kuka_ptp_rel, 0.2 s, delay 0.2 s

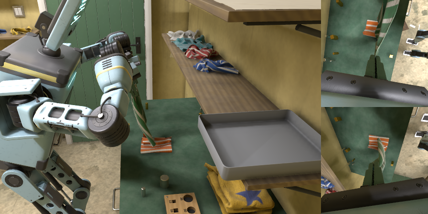R joints 113 35 -61 125 -91 98 163, 410 -85 1153, 33 27 -90, -89 -22 -40, 2. L joints 109 56 -66 130 -88 85 -19, 416 173 1097, 27 -31 -91, -96 1 -29, 2. Torso joints 449. Base. Camera 419 -1055 1600, 9 88 -47, 99 -10 0

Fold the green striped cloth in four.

R: PTP_REL {A1 0.58, A2 -1.26, A3 -0.09, A4 -0.92, A5 -0.09, A6 0.12, A7 -0.51}
R: GRIP(1.2)
L: PTP_REL {A1 -0.01, A2 0.90, A3 0.44, A4 -0.34, A5 0.66, A6 0.17, A7 -1.15}
L: GRIP(0.5)
